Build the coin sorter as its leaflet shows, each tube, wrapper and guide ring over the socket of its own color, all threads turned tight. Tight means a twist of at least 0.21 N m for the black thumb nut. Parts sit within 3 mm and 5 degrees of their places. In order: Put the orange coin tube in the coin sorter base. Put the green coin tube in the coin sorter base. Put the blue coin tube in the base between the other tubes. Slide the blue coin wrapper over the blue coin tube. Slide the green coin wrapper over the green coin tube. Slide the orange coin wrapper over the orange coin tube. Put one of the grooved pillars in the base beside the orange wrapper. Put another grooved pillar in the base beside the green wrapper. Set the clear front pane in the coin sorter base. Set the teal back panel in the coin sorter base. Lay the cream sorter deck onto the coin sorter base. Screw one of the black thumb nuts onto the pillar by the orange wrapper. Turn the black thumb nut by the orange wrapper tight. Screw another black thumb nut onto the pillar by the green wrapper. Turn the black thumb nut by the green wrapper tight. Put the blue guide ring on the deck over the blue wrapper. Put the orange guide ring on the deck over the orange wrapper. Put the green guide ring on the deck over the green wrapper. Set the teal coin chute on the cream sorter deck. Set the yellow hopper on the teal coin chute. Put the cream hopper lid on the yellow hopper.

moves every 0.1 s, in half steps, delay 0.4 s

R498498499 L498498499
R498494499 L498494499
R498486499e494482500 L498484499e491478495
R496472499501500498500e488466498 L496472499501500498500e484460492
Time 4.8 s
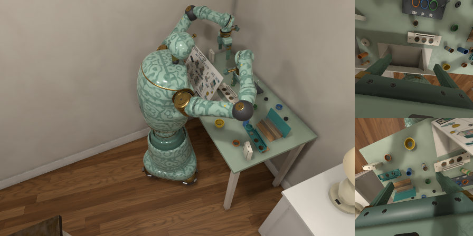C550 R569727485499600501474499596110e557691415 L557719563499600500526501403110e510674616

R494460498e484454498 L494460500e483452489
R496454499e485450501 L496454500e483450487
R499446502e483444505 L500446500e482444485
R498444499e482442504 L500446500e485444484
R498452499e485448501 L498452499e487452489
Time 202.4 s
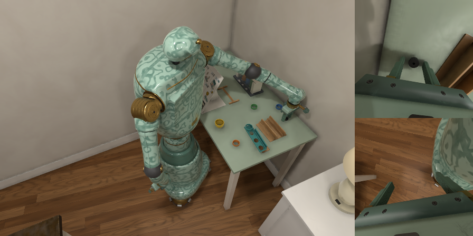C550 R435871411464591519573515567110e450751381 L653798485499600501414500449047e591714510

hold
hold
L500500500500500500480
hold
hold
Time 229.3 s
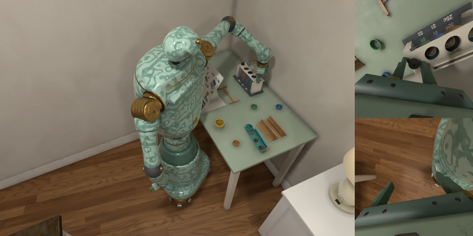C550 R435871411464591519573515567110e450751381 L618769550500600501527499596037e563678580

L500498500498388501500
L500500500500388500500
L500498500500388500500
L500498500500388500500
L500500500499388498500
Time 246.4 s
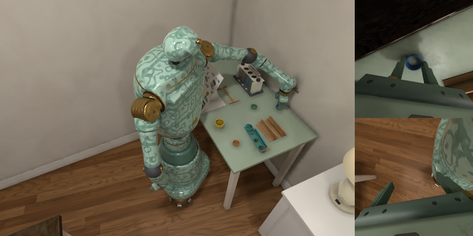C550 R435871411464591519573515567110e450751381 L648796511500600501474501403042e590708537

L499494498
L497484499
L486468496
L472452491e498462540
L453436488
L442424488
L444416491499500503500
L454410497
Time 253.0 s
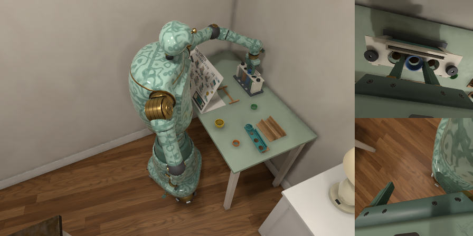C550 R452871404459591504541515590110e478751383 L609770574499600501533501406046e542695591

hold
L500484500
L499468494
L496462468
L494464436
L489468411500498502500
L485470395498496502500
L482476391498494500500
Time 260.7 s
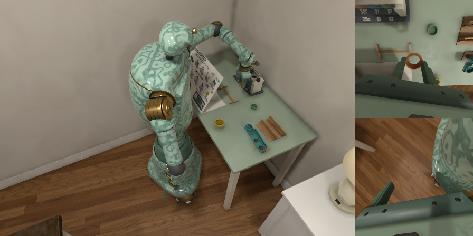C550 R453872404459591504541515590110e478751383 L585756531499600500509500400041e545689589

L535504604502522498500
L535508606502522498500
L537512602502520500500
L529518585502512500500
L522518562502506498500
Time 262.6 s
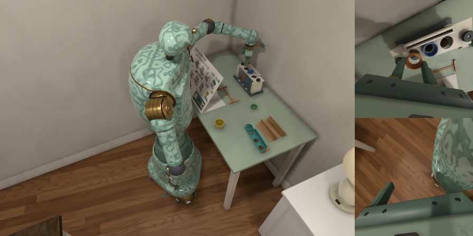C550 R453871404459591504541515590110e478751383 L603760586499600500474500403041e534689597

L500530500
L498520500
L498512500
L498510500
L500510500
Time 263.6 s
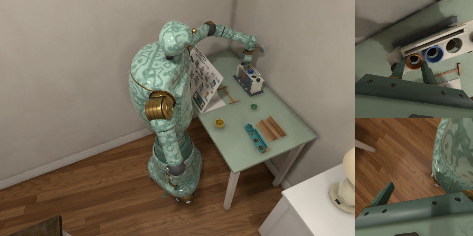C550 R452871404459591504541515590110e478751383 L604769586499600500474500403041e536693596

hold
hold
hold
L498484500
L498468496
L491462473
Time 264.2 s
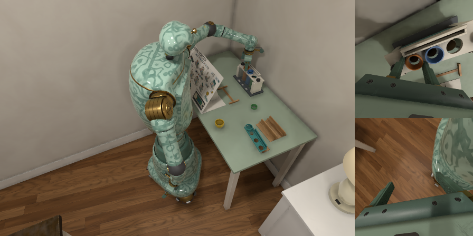C550 R452871404459591504541515590110e478751383 L604769586499600500474500403047e536693596

L481464448
L472470423
L468478405
L469490397e511494493
L473502395498500502513
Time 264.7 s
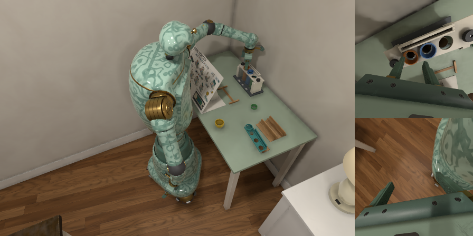C550 R453871404459591503541515590110e478751383 L602763582500600500474500403047e535691597

L483514393
L491528396
L504540399
L516548403
L527552410
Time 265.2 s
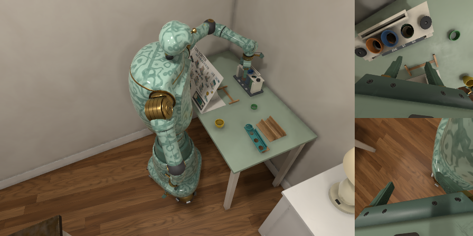C550 R452871404459591504541515590110e478751383 L595760555499600501474501403060e537689596

L532556413
L537560421
L540564429
L532562448
L518556470
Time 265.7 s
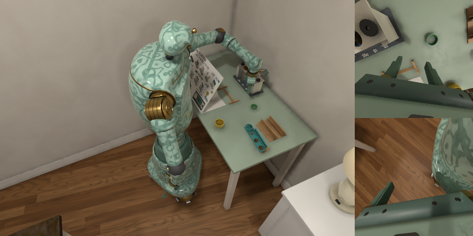C550 R453871404459591504541515590110e478751383 L599773529498600501474500403060e550697581

L509534489
hold
hold
hold
L500500500
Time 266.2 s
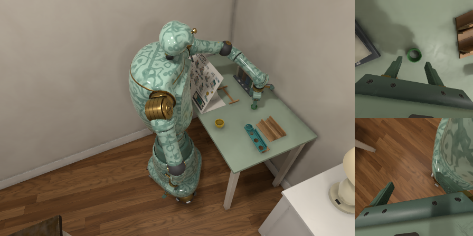C550 R453872404459591504541515590110e478751383 L606789514498600501474500403060e558708561

hold
L500506500
L500520502
L498530502
L500530500e501510490
L500522500e503504492
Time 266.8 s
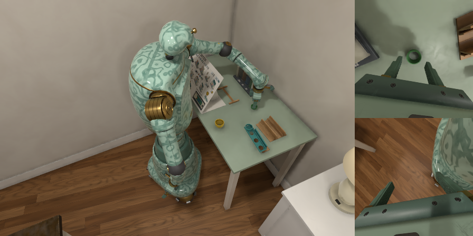C550 R452871404459591504541515590110e478751383 L607790514499600500474500403060e558709560

Le500502496
hold
hold
L498500500500500500492
hold
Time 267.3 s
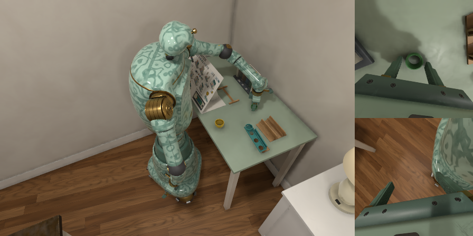C550 R453872404459591504541515590110e478751383 L607797514499600500474500403060e558712558

hold
hold
L500500500500500500480
hold
hold
hold
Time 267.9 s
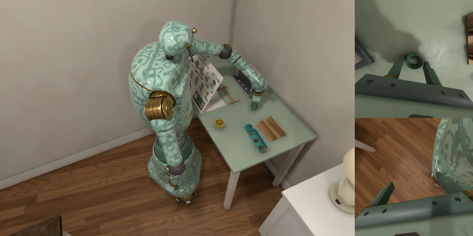C550 R452871404459591504541515590110e478751383 L607796514499600500474500403052e558712558

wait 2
L500494500
L500484500
L499462506500496500500
L498440516500488500500
L499420528500468500500
L499408538500450500500
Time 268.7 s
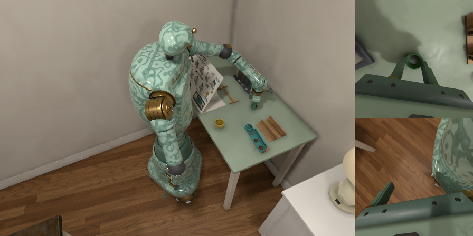C550 R453871404459591504541515590110e478751383 L607796514499600500474500403042e558712558

L498406549500442502500
L497408555500440502500
L498414563500440502500
L501422570500440502500
L506434580500440502500
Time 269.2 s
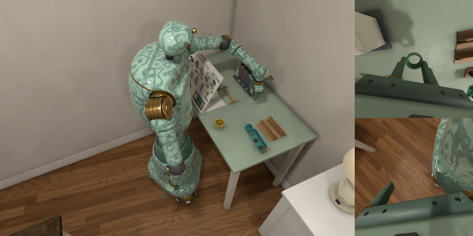C550 R453871404459591504541515590110e478751383 L606776521500600500502500400042e557702568

L511452589500442500500
L518486597500442500500
L524514594500444500500
L524530576502458500500
L521532554502476500500
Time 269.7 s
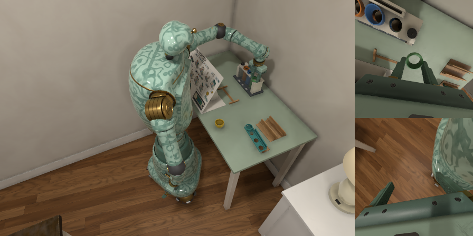C550 R452871404459591504541515590110e478751383 L607755541499600500556501417042e551690582

L512520529
hold
hold
hold
L500514498
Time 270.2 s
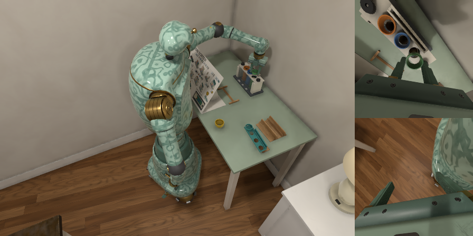C550 R453871404459591504541515590110e478751383 L613760561498600500583501444042e548690586

L500528498
L500532500e505506493
L500528500
L500520500
L498514500
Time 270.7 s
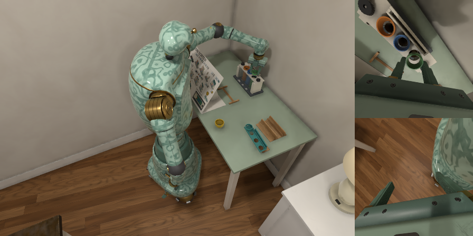C550 R453871404459591504541515590110e478751383 L613763561499600500583501444042e548691586

L500510500
L500508500
L500504500
hold
hold
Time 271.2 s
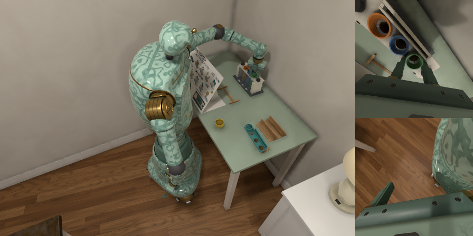C550 R453871404459591504541515590110e478751383 L613769561499600500583501444042e549693584

L498502500500500500510
L498502500500500500505
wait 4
L500500500
hold
hold
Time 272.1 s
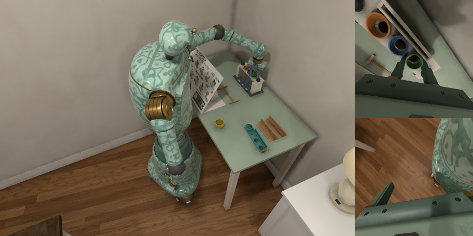C550 R452871404459591504541515590110e478751383 L613769561499600500583501444042e549693584

hold
L500484500
L500468496500502500500
L493460475500514500500
L487462447500530500500
L486466421500544500500
L486470401500550500500
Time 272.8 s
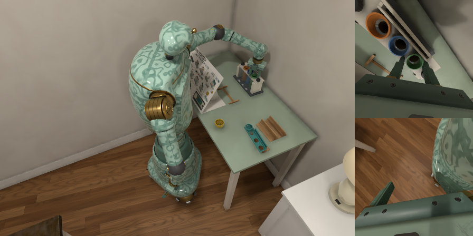C550 R453871404459591504541515590110e478751383 L613769561499600500583501444047e549693584

L484476391500554500500
L484482391500554500500
L488488391500554500500
L488494391500554500529
L488502389500554500500
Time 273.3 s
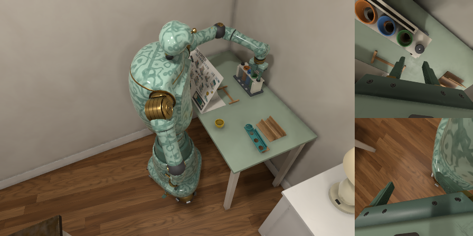C550 R452871404459591504541515590110e478751383 L610759545500600500562500421047e551690582

L488506389500554500500
L488508391500554500500
L486512391500554500500
L486518391500554500500
L484520391500554498500
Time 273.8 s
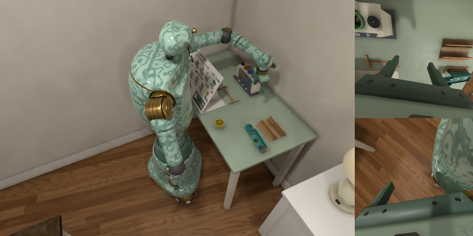C550 R453871404459591504541515590110e478751383 L607757514500600501514501401076e560692568

L483522395500554498500
L481526396500554500500
L479532396500554500500
L477534398500554498500
L476538400498554498500
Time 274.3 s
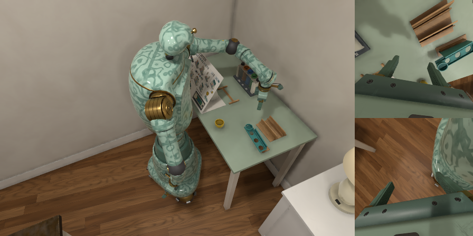C550 R453871404459591504541515590110e478751383 L604761484500600501462501408076e567697544

L474540406498552498500
L476542424500546498500
L483540446500536498500
L493526475500520498500
L497508494
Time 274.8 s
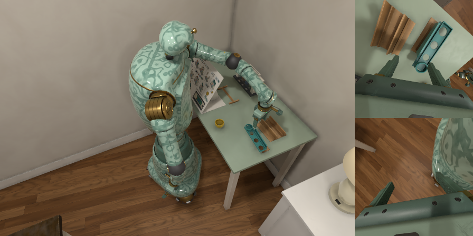C550 R453871404459591504541515590110e478751383 L598770455500600501421501439076e564704518

hold
hold
hold
hold
L500500502
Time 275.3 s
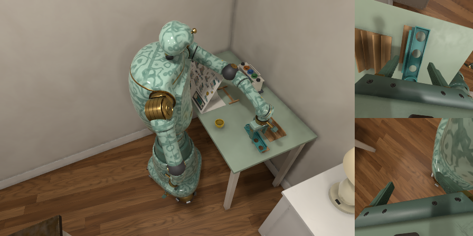C550 R453872404459591504541515590110e478751383 L594778443501600501407501463076e558708503

hold
L500500502
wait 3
L500520500
L500540502
L498548502500500502500
L500544502
L498526500
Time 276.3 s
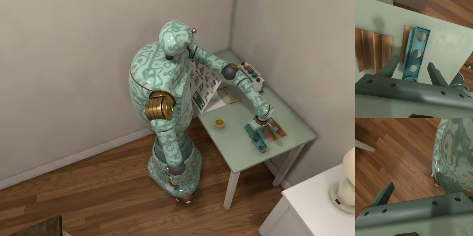C550 R452871404459591504541515590110e478751383 L594778443501600501407501462076e558708504

hold
hold
L500498500500500500490
hold
hold
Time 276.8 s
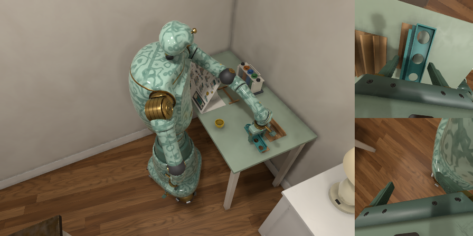C550 R452872404459591504541515590110e478751383 L594789444500600501407500462076e554712499

hold
L500500502500500500480
hold
hold
hold
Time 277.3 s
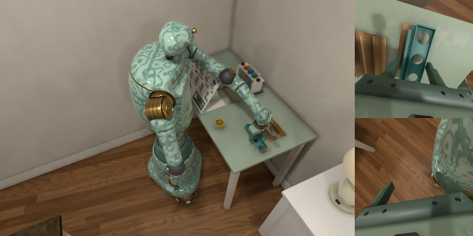C550 R453872404459591504541515590110e478751383 L594789443500600501407500462066e554712499

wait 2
L500474500
L500448502e526474527
L504432514
L506428532
L508424547
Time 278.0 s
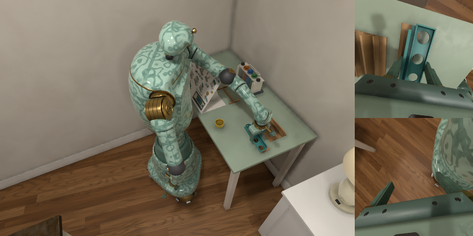C550 R452872404459591504541515590110e478751383 L594788444500600501407500462054e554712499

L512428561500502502500
L517432570500506500500
L519434572500510500500
L521436574500512500500
L523436574502514498500
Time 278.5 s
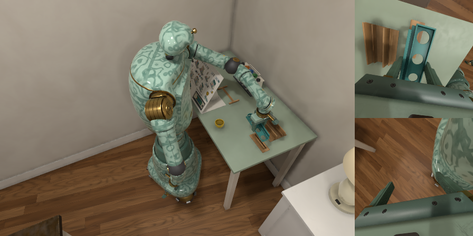C550 R453872404459591504541515590110e478751383 L596769451501600501407501463054e563705513

L525436573502514498500
L525440571502514498500
L522448560500510498500
L516460544
L507478525
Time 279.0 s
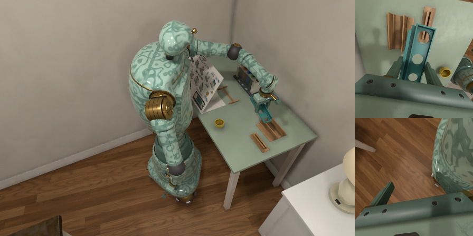C550 R453871404459591504541515590110e478751383 L602752471502600501404503473054e568696533

hold
L500498500502500500500
L500498500
hold
B500500501
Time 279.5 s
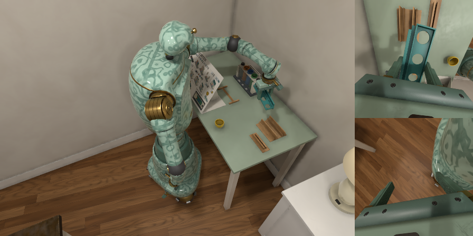C550 R452871404459591504541515590110e478751383 L606742483503600500402503478054e568690545

B500501510
B499504526
B497506543
B497507555
B497508561
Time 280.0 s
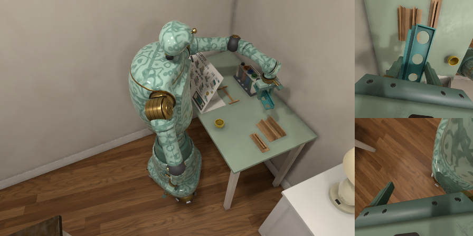C550 R453872404459591503540515590110e478751383 L606742484503600501403504478054e568690545

B497508560
B497507553
B498505542
B499503525
hold
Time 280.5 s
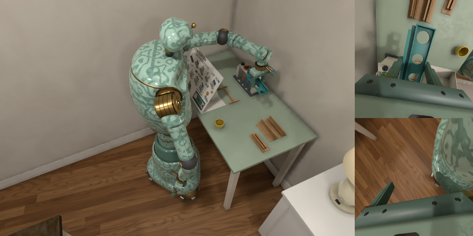C550 R466871407459591496523515596110e493751390 L602742514503600502408504460054e554690565

hold
hold
hold
hold
L500504522500502500500
